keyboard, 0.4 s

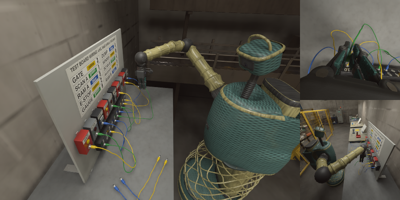R -45 595 1017, 5 100 -1, -27 0 -96, 12. Base. Camera 831, 1 58 81, 100 -2 0

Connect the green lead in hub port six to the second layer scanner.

> a76 r7 s21 q7 x12
